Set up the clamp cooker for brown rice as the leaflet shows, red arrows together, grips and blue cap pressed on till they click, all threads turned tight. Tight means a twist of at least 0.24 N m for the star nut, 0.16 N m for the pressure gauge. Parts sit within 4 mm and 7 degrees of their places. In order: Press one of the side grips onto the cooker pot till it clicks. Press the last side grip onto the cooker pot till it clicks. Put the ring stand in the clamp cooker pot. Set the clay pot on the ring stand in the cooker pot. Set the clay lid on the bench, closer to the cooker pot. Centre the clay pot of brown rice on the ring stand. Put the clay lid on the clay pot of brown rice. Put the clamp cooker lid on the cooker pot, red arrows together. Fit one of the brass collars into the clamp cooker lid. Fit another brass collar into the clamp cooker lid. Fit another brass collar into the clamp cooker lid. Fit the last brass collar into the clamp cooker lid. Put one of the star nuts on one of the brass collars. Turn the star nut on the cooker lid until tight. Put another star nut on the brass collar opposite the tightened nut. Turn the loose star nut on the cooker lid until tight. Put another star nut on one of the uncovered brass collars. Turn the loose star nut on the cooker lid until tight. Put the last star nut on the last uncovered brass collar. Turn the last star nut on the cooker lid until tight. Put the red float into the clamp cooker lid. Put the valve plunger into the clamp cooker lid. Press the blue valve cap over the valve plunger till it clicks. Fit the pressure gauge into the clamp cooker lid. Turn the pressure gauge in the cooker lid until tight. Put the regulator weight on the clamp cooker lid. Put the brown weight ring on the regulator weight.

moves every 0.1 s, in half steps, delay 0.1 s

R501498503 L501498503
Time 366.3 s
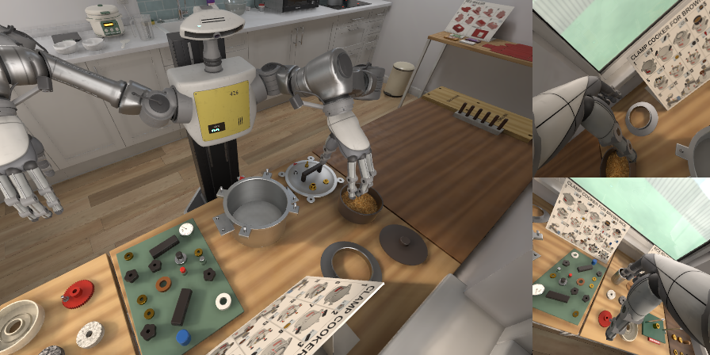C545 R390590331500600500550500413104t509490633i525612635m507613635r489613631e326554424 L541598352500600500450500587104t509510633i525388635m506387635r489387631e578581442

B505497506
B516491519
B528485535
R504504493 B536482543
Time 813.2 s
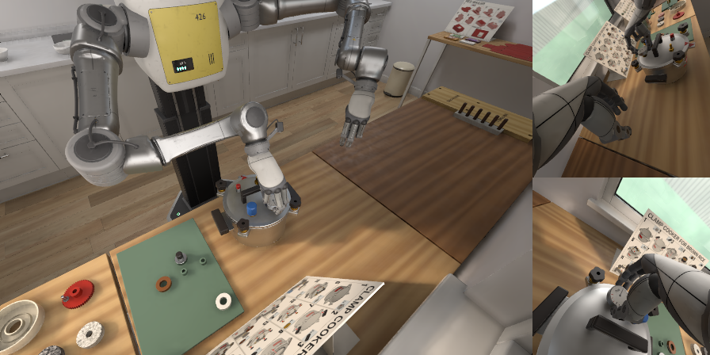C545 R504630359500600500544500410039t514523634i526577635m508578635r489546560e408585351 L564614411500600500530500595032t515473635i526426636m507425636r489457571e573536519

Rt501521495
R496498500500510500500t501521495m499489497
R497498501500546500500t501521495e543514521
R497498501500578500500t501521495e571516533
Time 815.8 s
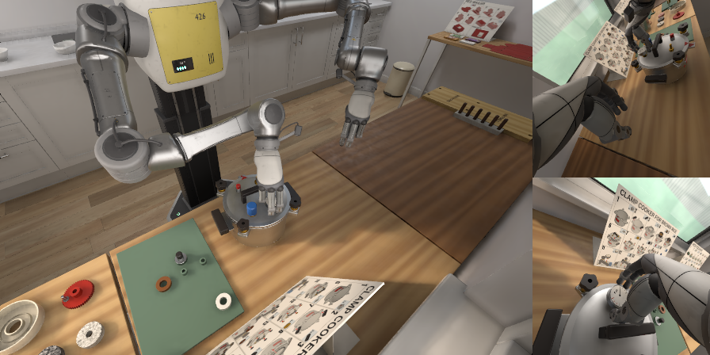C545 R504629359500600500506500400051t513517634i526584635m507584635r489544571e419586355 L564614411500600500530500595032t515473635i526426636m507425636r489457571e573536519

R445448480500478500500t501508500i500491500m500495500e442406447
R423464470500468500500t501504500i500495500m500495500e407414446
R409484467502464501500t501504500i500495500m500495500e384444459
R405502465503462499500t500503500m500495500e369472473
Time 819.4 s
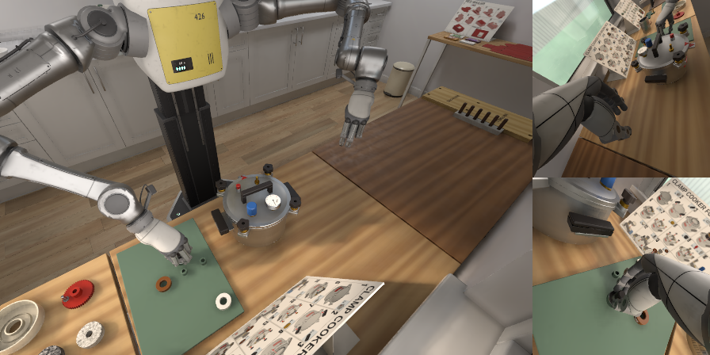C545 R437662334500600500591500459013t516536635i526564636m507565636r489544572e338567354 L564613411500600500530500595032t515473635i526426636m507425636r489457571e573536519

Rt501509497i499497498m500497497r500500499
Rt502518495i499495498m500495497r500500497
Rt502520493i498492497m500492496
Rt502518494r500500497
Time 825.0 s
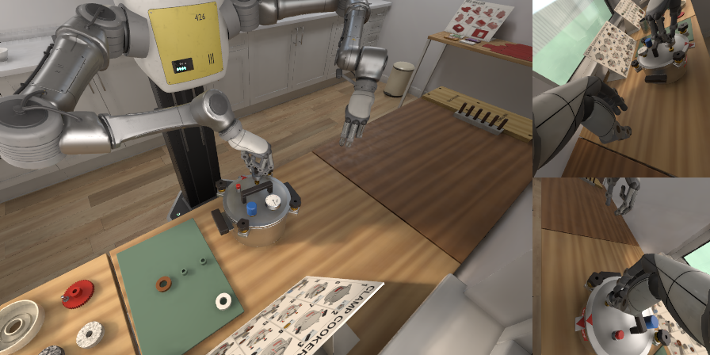C545 R492624384500600500599500486009t516537634i525562635m507564635r489546560e391561341 L564613411500600500530500595032t515473635i526426636m507425636r489457571e573536519

R497522501t500516494e505508503
R497512501t500516495e504506502
Rt500516495
R497498501t500516495
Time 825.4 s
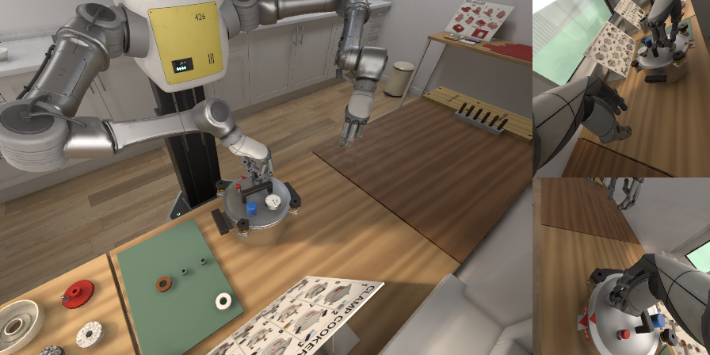C545 R492628384500600500599500486009t516537634i525562635m507563635r489546560e391564341 L564614411500600500530500595032t515473635i526426636m507425636r489457571e573536519

Rt500516495
Rt500512496i499493497m500494497
Rt500504499i500498499m500498499
R497496501t500499500i500501500m500501500
hold
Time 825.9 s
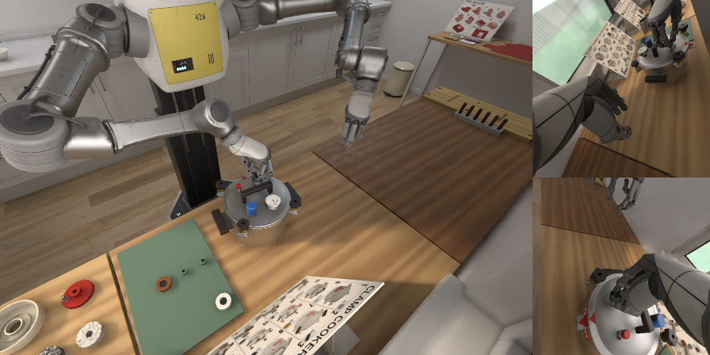C545 R492628384500600500599500486010t516537634i526562635m507564635r489546560e391564341 L564613411500600500530500595032t515473635i526426636m507425636r489457571e573536519

Rt500499500i499501500m500501500
Ri500501500m500501500
Rt500498500i500503500m500503500
Rt499494500i500508500m500507500r500499503
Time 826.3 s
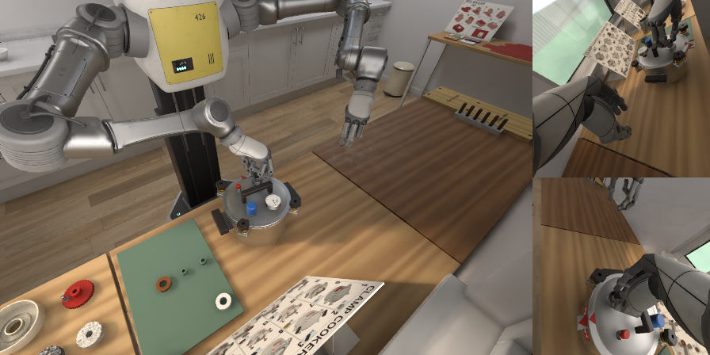C545 R492628384500600500599500486014t516535634i526564635m507566636r489546560e391564341 L564613411500600500530500595032t515473635i526426636m507425636r489457571e573536519

Ri500507500m500506500r500499506
Rr500499506
R497496501t500499500r500499506
R497478501r500499505
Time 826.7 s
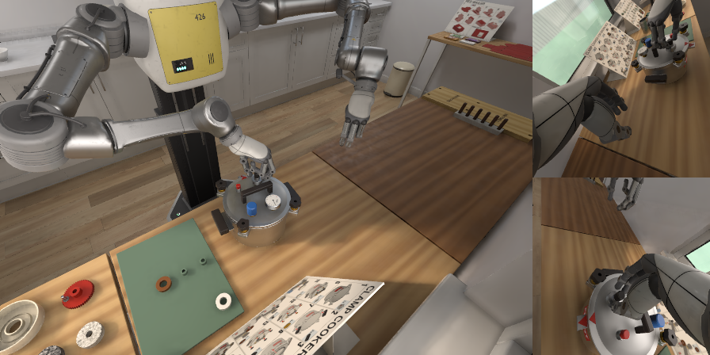C545 R492628384500600500599500486026t515529634i526572635m507572636r489545566e391564341 L564613411500600500530500595032t515473635i526426636m507425636r489457571e573536519

R495460497t500499500i500501500r500498504
R480450482500502500500t499496500i500504500m500504500r500499503
R463450462500504500500t499493500i500508500m500507500
R443468440500506500500t498490500i500510500m500510500
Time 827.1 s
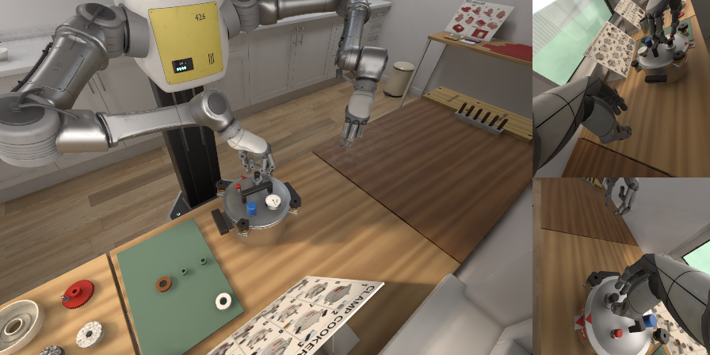C545 R490620381500600500599500485031t515527634i526574635m507574636r489543571e386556340 L564614411500600500530500595032t515473635i526426636m507425636r489457571e573536519

R428490426500508500500t498490500i500510500m500510500
R423508418500510500500e403470507
R423516418500510500500e409474513
R427526420499510502500
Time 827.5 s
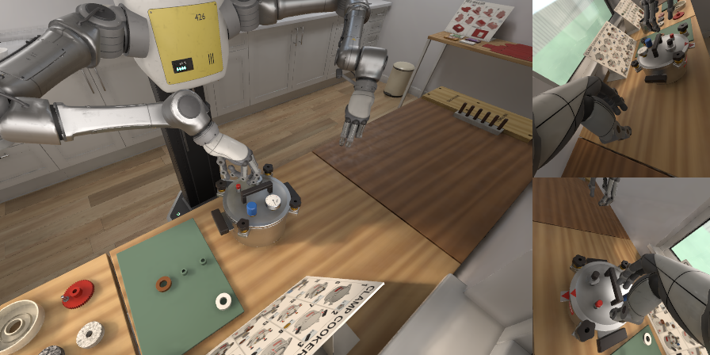C545 R476619366501600500598499479052t513517635i526585635m507585636r489543571e366550342 L564613411500600500530500595032t515473635i526426636m507425636r489457571e573536519

R429536424499508502500
R431544425500508500500
R432548428500510500500
R434552429500510500500
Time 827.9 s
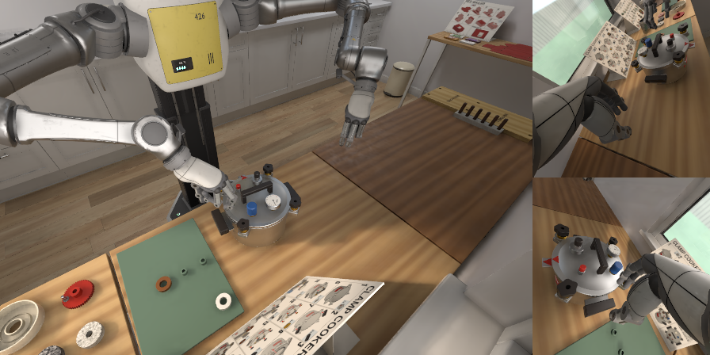C545 R463625352500600500597500474053t513516635i526585635m507586636r489543571e354550345 L564613411500600500530500595032t515473635i526426636m507425636r489457571e573536519

R433554430500510500500
R434552429500510500500
R434552429499508502500e470502514
R434552429497508501500e476502512
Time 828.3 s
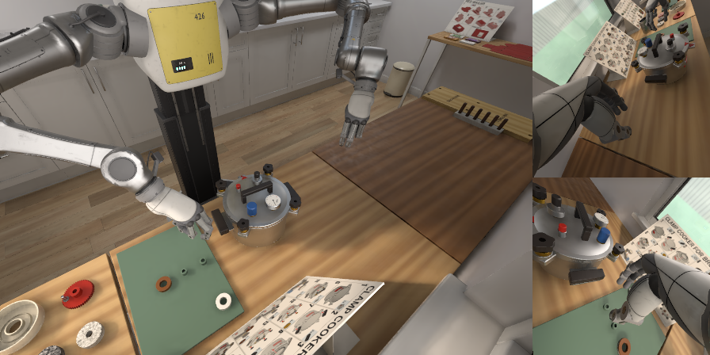C545 R448638335500600501594500467053t513516635i526585635m507586636r489543571e342551350 L564613411500600500530500595032t515473635i526426636m507425636r489457571e573536519

R435550431498510499500
R435550434500510500500
R442548439500508500500
R458540455498506499500
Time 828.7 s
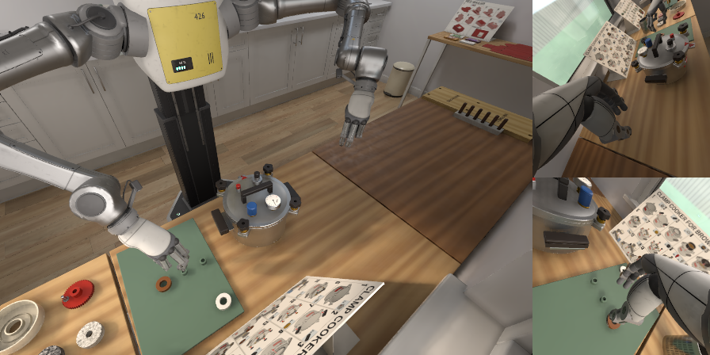C545 R434649320500600501592500461053t513516635i526585635m507586636r489543571e338553352 L564613411500600500530500595032t515473635i526426636m507425636r489457571e573536519

R475534475
R491518491
hold
R499498502
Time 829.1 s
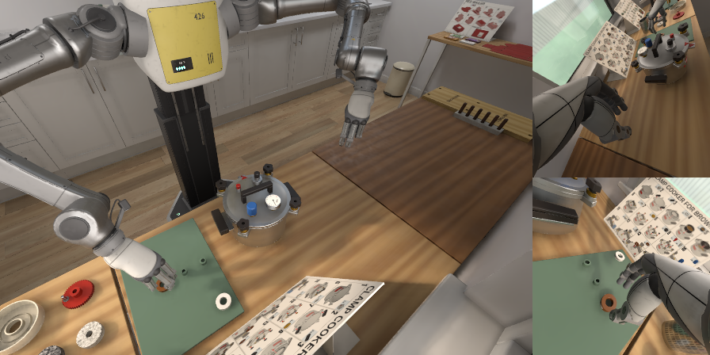C545 R430655315501600500591500459053t513516635i526585635m507586636r489543571e338556352 L564613411500600500530500595032t515473635i526426636m507425636r489457571e573536519

hold
R499502502
R498518504
R498536504
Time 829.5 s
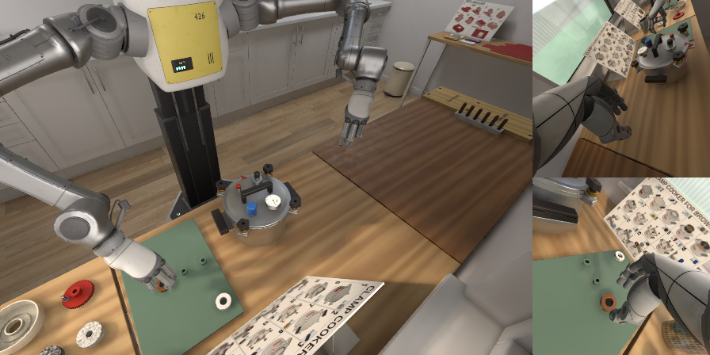C545 R430656315500600500591500459053t513516635i526585635m507586636r489543571e338557352 L564613411500600500530500595032t515473635i526426636m507425636r489457571e573536519

R498546504
R499542502t501505500i500498500m500498500
R500530504t501508500i500495500m500494500
R499512502t502511500i500492500m500491500
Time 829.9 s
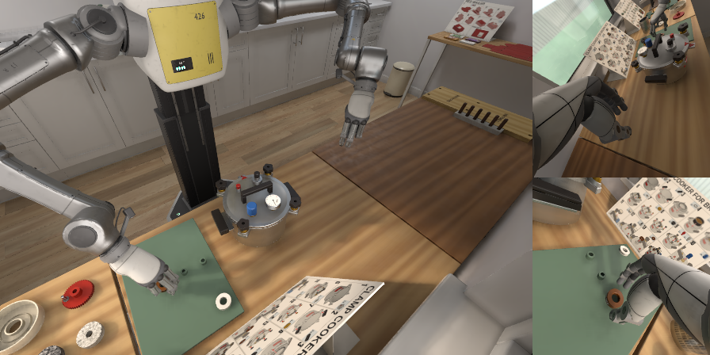C545 R430665315500600500591500459050t513518635i526584635m507585636r489543571e339564353 L564613411500600500530500595032t515473635i526426636m507425636r489457571e573536519

R501502503t501505500i500490500m500489500
Rt501505500i500495500m500494500
Rt501505500i500495500m500495500
Rt500504499i500499500m500498499
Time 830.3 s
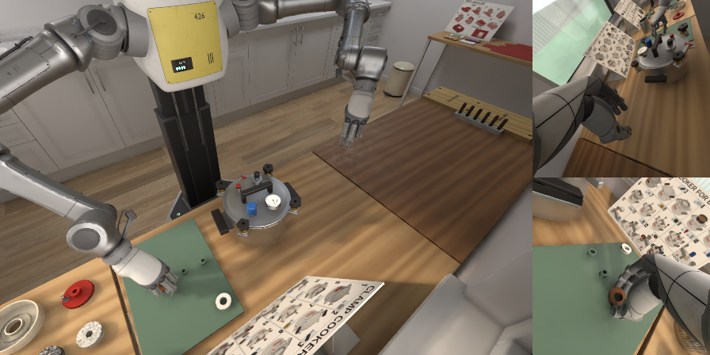C545 R430665315500600500591500459035t514524635i526576636m507575636r489543571e339565353 L564613411500600500530500595032t515473635i526426636m507425636r489457571e573536519

R498498504t501509498i499497499m500497498r500500498
R502482505t501513497i499496499m500495498r500500497
R508462511500498500500t501512497r500500497
R527444530500494500500t501512497i499494499m500493498r500500497
R543436550500490500500t501511498r500500497
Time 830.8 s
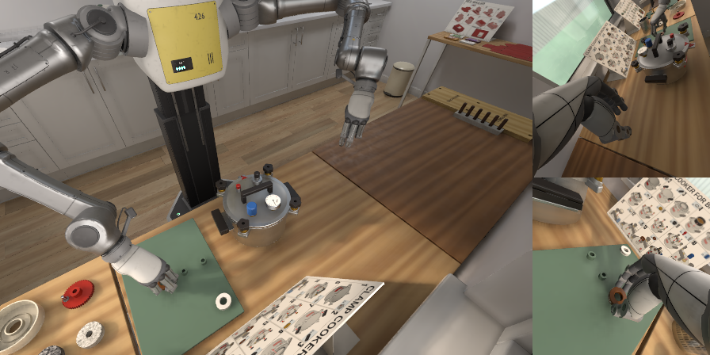C545 R431661317500600500592500460033t515527634i526576636m507575636r489544568e339561352 L564613411500600500530500595032t515473635i526426636m507425636r489457571e573536519

R557434564500488500500t501511498i499493499r500500497
R561436569500486500500t500511498r500501497e527470483
R562438571500484500500t501512497r500501497e533470481
R560438570500484500500t501512497r500501497
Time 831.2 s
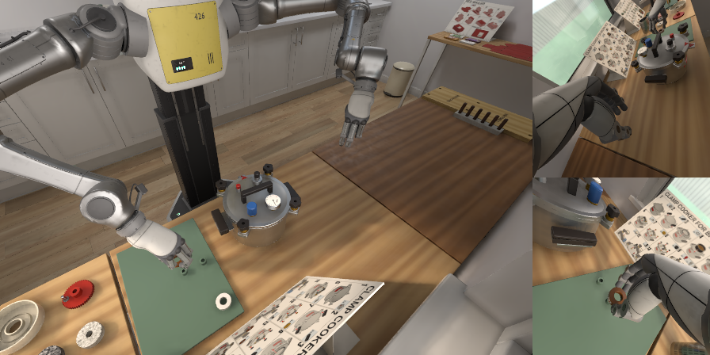C545 R441649328500600500594500467033t515526634i525575636m507575635r489544565e341556351 L564613411500600500530500595032t515473635i526426636m507425636r489457571e573536519

R560438570502484501500t501512497r500501497
R563438570502484501500t500512497
R563438570500484500500t500512497r500501498
R562438571500486500500t500512497r500501499
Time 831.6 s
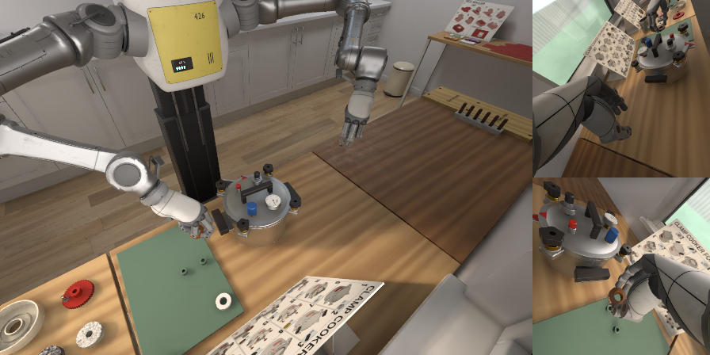C545 R456635344500600500598500479032t515526634i525575636m507575635r489545561e350550346 L564613411500600500530500595032t515473635i526426636m507425636r489457571e573536519

R562438571500486500500t500512497r500501499
R562440571502484501500t500512498e566478478
R564448572503484499500t500512498e573482478
R566458576501484498500t500512498e578490480
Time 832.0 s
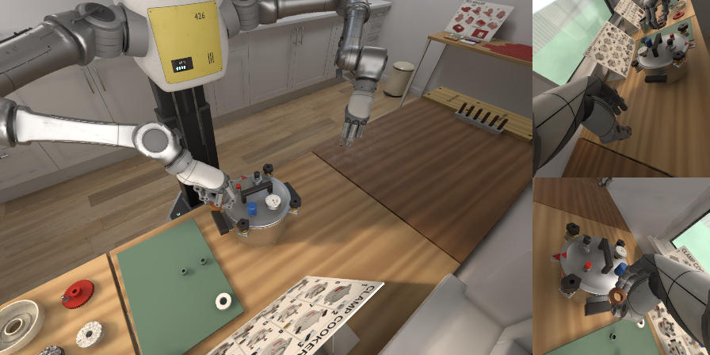C545 R469623358499600500599500490032t515526634i525575636m507574635r489546560e362547342 L564614411500600500530500595032t515473635i526426636m507425636r489457571e573536519

R569468580500486500500t500512497
R570480580500486500500t500512497
R570486578501486498500t500512497
R565492573501486498500t500512497
